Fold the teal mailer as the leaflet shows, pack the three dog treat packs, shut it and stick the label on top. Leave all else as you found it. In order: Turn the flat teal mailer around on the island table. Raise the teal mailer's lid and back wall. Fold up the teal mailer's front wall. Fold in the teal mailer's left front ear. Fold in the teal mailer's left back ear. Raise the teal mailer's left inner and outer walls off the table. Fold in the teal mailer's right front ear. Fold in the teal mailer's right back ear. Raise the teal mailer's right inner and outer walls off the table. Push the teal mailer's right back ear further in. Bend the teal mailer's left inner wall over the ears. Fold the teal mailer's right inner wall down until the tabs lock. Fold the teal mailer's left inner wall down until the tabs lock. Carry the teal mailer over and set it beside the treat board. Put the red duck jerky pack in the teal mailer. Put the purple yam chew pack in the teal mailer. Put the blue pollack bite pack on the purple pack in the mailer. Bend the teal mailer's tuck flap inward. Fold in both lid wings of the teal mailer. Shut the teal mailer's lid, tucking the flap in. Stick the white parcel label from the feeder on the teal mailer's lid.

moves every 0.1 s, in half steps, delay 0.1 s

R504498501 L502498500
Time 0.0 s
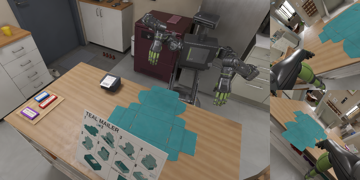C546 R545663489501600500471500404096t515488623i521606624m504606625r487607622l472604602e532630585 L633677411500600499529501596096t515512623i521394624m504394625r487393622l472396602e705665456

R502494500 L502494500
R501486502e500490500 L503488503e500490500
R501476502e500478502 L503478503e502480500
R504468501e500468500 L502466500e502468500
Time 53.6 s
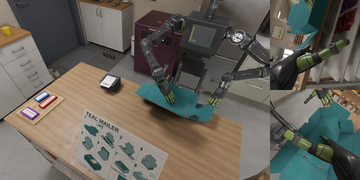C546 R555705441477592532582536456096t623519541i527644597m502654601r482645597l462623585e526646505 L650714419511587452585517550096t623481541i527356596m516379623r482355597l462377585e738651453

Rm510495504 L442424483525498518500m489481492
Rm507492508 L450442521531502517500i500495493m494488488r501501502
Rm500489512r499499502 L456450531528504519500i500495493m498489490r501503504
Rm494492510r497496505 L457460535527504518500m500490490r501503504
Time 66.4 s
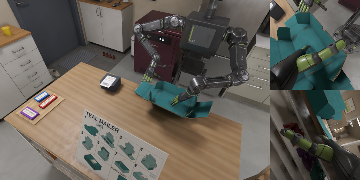C546 R532726493459590487488481403096t623519541i527643597m505653603r483645598l462623585e514649576 L595703413541590483577456454096t623481541i526357597m504346601r482355597l462377585e664651426

R484450482503500521500m496504495r499504495 Lm498513513
R481444467503500515500m494506491r499505493 Lm499514513
R484438453500500502500m489505493 Lm499514514
R504440458501498488500m498505493r499505493 Lm500515514
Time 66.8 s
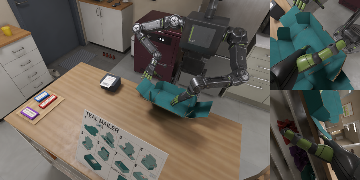C546 R529716489449585489491482402096t623519541i527643597m502654602r482647595l462623585e512647574 L595703413541590483577456454096t623481541i526357597m504345600r482355597l462377585e664651426

R521432462499496477500m503506493 Lm499514514
R534430467499496469500i500501499m505505494r500501499
R545436467498494465500i499502498m504500499r500497504 Lm496514514
R550448469496494462500i500502497m502496505r501496505 Lm495515514
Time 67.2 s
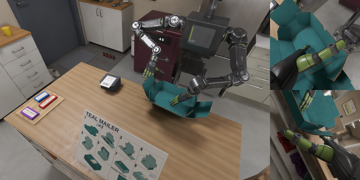C546 R534702481466593487491483402096t623519541i527643597m503658597r482650591l462623585e510642572 L595703412541590483577456454096t623481541i526357597m506346601r482355597l462377585e664651426

R557462468496496464500r501497504 Lm494514514
R564472463496496466500r500498503 Lm493514514
R572488457496494472500i503502497r500498502e499524451 Lm493514513
R574504454498496481500i504502498e503540435 Lm494512512
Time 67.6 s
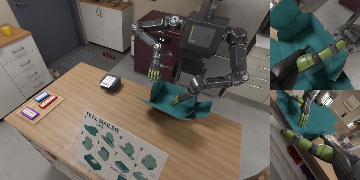C546 R545696474489598484490483402096t623519541i525644596m504654602r482646596l462623585e509641568 L595703413541590483577456454096t623481541i526357597m504346601r482355597l462377585e664651426

R572518455498498489500i506501500e510552430 Lm495511510
R562530463i506499501
R531516482502496500500i507497503 Lm496510509
R492486506506494501500i507495505 Lm497512512
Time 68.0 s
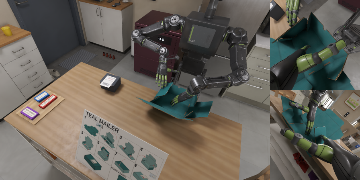C546 R561699465499598482489482402096t623519541i526645595m505654602r482645597l462623585e511651554 L595703413541590483577456454096t623481541i526357597m504345600r482355597l462377585e664651426

R468466523508494500500i507494507
R461462528510494500500i503493507 Lm498511512
R459464527512494501500i498495505 Lm498510511
R459466527515494499500i493499501 Lm498511511
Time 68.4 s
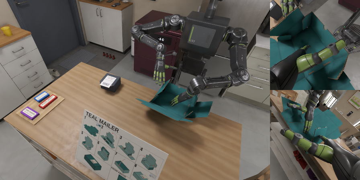C546 R554693469500599488493488401096t623519541i532639601m505654602r482645597l462623585e509644559 L595703412541590483577456454096t623481541i526357597m504345600r482355597l462377585e664651426

R457468527518492500500i490504495 Lm497511512
R455472526518492500500i490509489
R453470524520492501500i494511486
R455464518522490501500i501509489 Lm496514514
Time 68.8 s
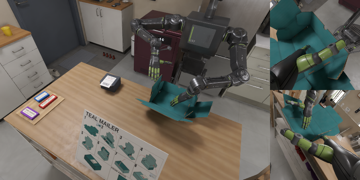C546 R546687475500600499498499400096t623519541i521642598m505654602r482645597l462623585e507635566 L595703412541590483577456454096t623481541i526357597m505344599r482355597l462377585e664651426

R457452509526488502500i508500500
R459442501531486501500i508495507 Lm495514514
R460436495531486501500i505497505 Lm495514514
R461434491530484503500i502501499
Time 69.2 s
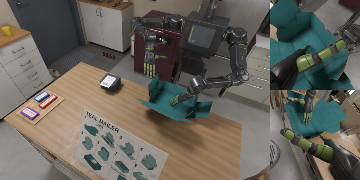C546 R536677479498598518506518402096t623519541i525646595m505654602r482645597l462623585e506630564 L595703413541590483577456454096t623481541i526357597m505345601r482355597l462377585e664651426

R475452494524488502500e494478454 Lm495514513
R490476498i500501499e499486479 Lm495513512e484492500
Ri500499501 Lm494512512
R502500500500500502500 Lm495514513
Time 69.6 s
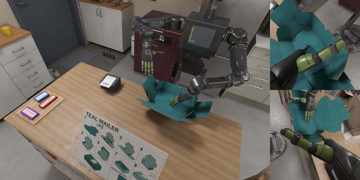C546 R529667478496594534514534407096t623519541i527646594m505654602r482645597l462623585e505627555 L595703413540590483577457454096t623481541i526357597m504346601r482355597l462377585e664651426

Ri500499501 Lm495515514
Ri500499501
R502498499 Lm496515514
Ri500499501
R504498499 Lm497514513
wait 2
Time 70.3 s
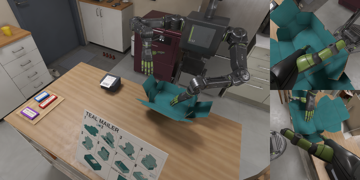C546 R529667478495594534514534407096t623519541i527644597m505654602r482645597l462623585e505627555 L594703413540590483577457454096t623481541i526357597m504346601r482355597l462377585e664650426

R503498495500498500500t500498503i499497503m500496504r501496504l501499502 Lm497513512
R505502468499486496500t488486533i495459526m499447523r505450524l509480518 Lm497512512
R506508440496472491500t465478559i494443528m499442523l510473522 Lm497511511
R507510426494466488500t437480568l508476517 Lm497510510
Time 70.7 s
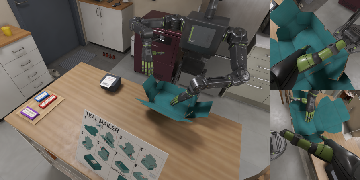C546 R530667476495594533518533408096t622515549i525635606m504641613r484633608l464620589e505627553 L595703413540590483577456454096t623481541i526357597m504346601r482355597l462377585e664650426

R507510426494466488500t413492552i499472505r501483502 Lm497509510
R507510428494468490500t424502527i500485501m500488500r500487501l501496502 Lm496509510
R506510430494468490500i500488500m500489500r500487500l501493503 Lm495509510
R507510428494466490500t481509501i500495500m500488500r500488500l501493503 Lm494511512
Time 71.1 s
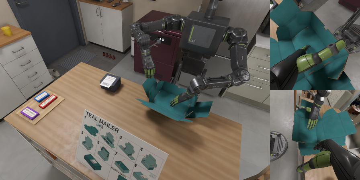C546 R531670459495596528543528414077t534496624i521582625m504593626r487590622l472596606e507631538 L595703412541590483577456454096t623481541i526357597m505344599r482355597l462377585e664650426

R505510427494466490500t495508499i500496500m500488500r500490500l501490502 Lm494513513
R505510427494466490500t499509499m500489500r500495500l501487501 Lm494514514
R505508427494466488500t500509500m500494500r500496500l500489500 Lm493514513
R505510425494466488500t500511500m500497500l500497499 Lm494514514
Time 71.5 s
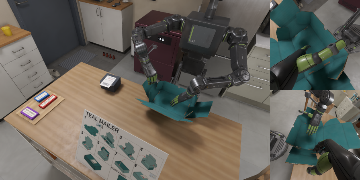C546 R532672445496597524563521426058t515505625i521576626m504580626r487577622l472586610e512634521 L595703412541590483577456454096t623481541i526357597m504345600r482355597l462377585e664650426

R504514429494468490500t500504500i500497499m500498499l500498500 Lm494515514
R504528446494474492500t501516498i500491498m500494498l500499500
R503544462495480495500t500505500i500501500m500499500
R501560488497488497500t500514498i500496500m500497500 Lm495515514
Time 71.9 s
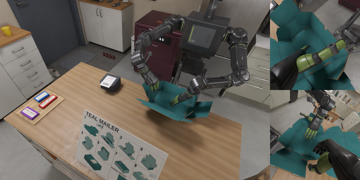C546 R533676428499598519583512445041t515516624i521571625m504573625r487575622l472578609e524634503 L595703412540590483577457453096t623481541i526357597m504346601r482355597l462377585e664650426

R501568506t499497501i500505501m500503501
R497566514e497530512 Lm496515514
R497554512e498520508
R501530506 Lm497515514
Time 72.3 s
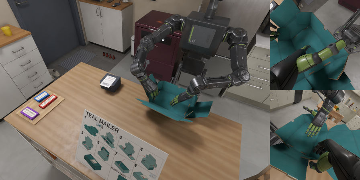C546 R533689427499598518586510449033t515523624i521571625m504573625r487575622l472577609e527639501 L595703413540590483577457453096t623481541i526357597m504346601r482355597l462377585e664650426

hold
R502498500
hold
Lm497515514
hold
